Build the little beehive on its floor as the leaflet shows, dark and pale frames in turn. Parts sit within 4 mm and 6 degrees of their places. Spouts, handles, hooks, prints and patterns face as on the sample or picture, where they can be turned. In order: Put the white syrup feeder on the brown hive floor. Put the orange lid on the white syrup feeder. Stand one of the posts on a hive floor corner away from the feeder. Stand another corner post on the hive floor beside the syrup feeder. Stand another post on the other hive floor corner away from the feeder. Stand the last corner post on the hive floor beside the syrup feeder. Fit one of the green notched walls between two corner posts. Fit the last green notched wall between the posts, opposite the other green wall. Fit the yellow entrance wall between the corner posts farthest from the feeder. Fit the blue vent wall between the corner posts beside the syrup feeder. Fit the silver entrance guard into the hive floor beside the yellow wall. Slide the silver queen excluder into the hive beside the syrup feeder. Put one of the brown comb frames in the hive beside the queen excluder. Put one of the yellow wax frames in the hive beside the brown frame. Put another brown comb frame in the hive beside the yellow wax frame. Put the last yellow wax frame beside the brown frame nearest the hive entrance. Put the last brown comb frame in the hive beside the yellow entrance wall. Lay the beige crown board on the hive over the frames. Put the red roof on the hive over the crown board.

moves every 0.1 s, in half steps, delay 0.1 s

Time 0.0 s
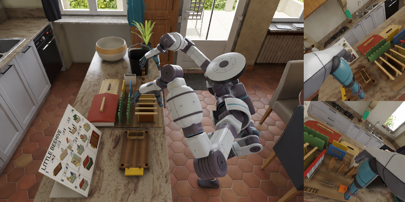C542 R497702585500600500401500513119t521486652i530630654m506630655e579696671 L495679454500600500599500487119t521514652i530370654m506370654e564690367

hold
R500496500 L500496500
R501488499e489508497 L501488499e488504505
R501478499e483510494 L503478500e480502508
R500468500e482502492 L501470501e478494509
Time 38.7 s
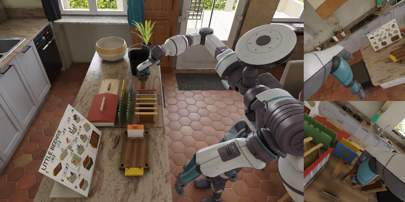C542 R483724577500600499400500499006t522539653i524576654m509554589e608658636 L536620314500600500599500513119t521514652i530370654m506370654e633650294

R500488500m500500496
R500476500m500500496
R500462500
R500450500m500500496
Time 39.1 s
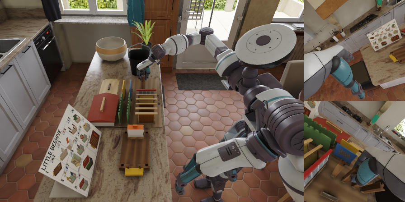C542 R483721577500600499400500499006t522538653i524576654m509554584e608658636 L536620314500600500599500513119t521514652i530370654m506370654e633650294

R500426497
R500406494m500500497
R501392486m500501498
R501388477
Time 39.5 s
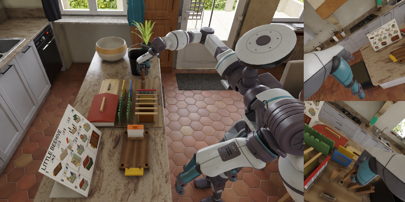C542 R483705576499600499400499499006t522538653i524576654m509554581e608657636 L536620314500600500599500513119t521514652i530370654m506370654e633650294

R501394463m500502498
R501408450
R501436434503500500500e441516489
R502462419
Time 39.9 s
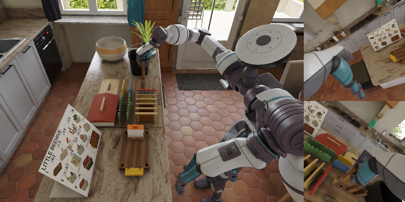C542 R483683566499600500400499499007t522538653i524576654m509556578e599660634 L536620314500600500599500513119t521514652i530370654m506370654e633650294

R504482401
R506500388
R506504380
R506506380
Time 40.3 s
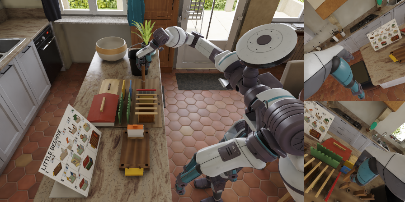C542 R484681548499600500400499499007t522538653i524576654m509556578e587664630 L536620314500600500599500513119t521514652i530370654m506370654e633650294

R506506380e403524454
R506506380e402518447
R506504380
R506504380
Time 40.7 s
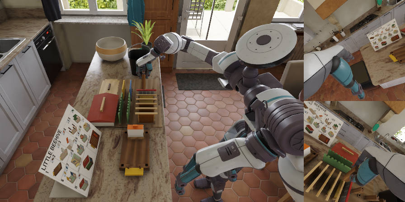C542 R486683523499600500400499499007t522538653i524576654m509556578e567669620 L536620314500600500599500513119t521514652i530370654m506370654e633650294

R506506380
R506506380
R508506379e407508411
R508504379500500503500e413498409
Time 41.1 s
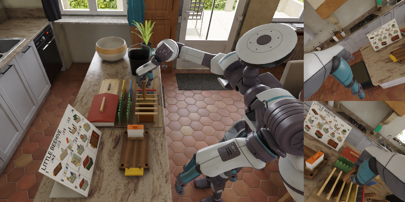C542 R487684499499600500400499499007t522538653i524576654m509556578e546673604 L536620314500600500599500513119t521514652i530370654m506370654e633649294

R508502381e421474412
R508504381e430454415
R506504380e437442414
R506504380e443436409
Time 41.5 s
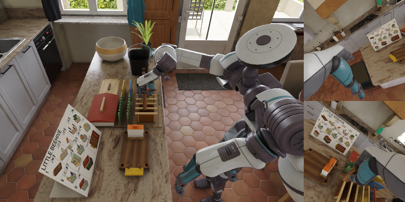C542 R489685474498600501400498499007t522538653i524576654m509556578e530668585 L536620314500600500599500513119t521514652i530370654m506370654e633650294

R508506381500498500500e449432406
R508506381e453438402
R508504381e455462392
R506504380e461462389
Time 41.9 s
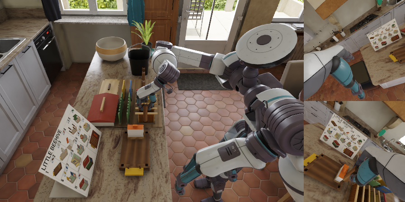C542 R491686449498600501400498499007t522538653i524576654m509556578e519655566 L536620314500600500599500513119t521514652i530370654m506370654e633650294

R506506380499500501500e469456390
R506502383e475462387
R507504384t503517495e479482389
R509512389e482500389
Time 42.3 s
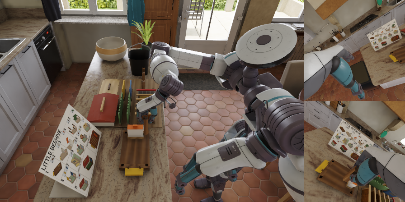C542 R492687425498600501400498499007t522538653i524576654m509556578e512647542 L536620314500600500599500513119t521514652i530370654m506370654e633649294

R506526397e487508398
R505550408e491526413
R504576431e494540435
R502590452e496546455
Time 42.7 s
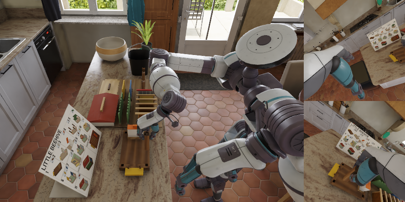C542 R493694404498600501400498499007t522538653i524576654m509556578e509649521 L536620314500600500599500513119t521514652i530370654m506370654e633650294

R501598475
R500588489
R502564496
R501542499
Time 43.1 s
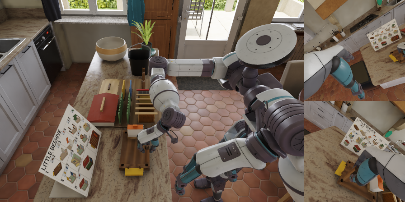C542 R494712399498600501400498499007t522538653i524576654m509556578e509659514 L536620314500600500599500513119t521514652i530370654m506370654e633650294

R500518500
hold
R501500501
hold
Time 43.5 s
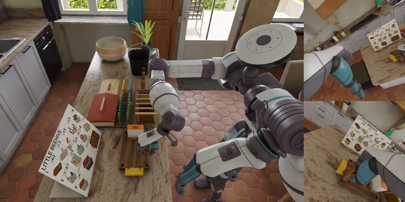C542 R494716399498600501400498499007t522538653i524576654m509556578e509662514 L536620314500600500599500513119t521514652i530370654m506370654e633650294

hold
hold
R496502498500502500500
R494506497499504499500
R496510498e501500499
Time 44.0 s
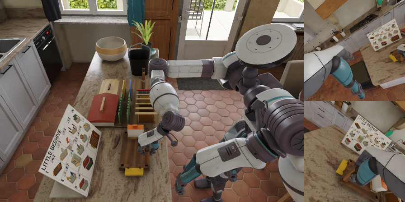C542 R493716399498600501400498499007t522538653i524576654m509556578e509662514 L536620314500600500599500513119t521514652i530370654m506370654e633650294

R500510500
R500508500499500501500
R501512501
R500510500
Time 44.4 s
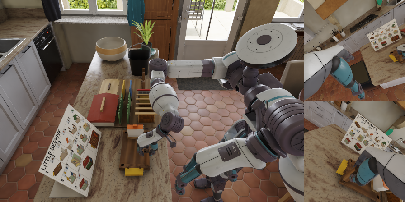C542 R493718399498600500400498500007t522538653i524576654m509556578e509663514 L536620314500600500599500513119t521514652i530370654m506370654e633649294

R500508500
hold
hold
hold
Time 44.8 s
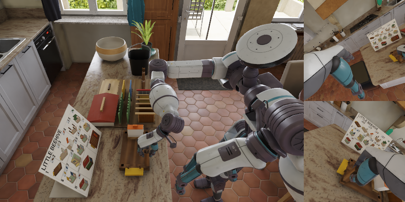C542 R493719399498600499400498501007t522539653i524576654m509556578e509664514 L536620314500600500599500513119t521514652i530370654m506370654e633649294

R500510500t504526491i504475490m500499501
R500518500t505536485i506466484
R500522500t505537485i506465484
R501524501
R501526501
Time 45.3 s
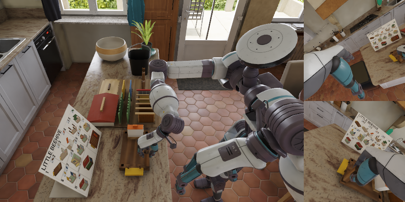C542 R493721399497600499400498501005t522540652i525575654m509555579e509665514 L536620314500600500599500513119t521514652i530370654m506370654e633649294

R500528503t506536485m500501499
R499528501
R501530501t504535485i505464483
R501536501
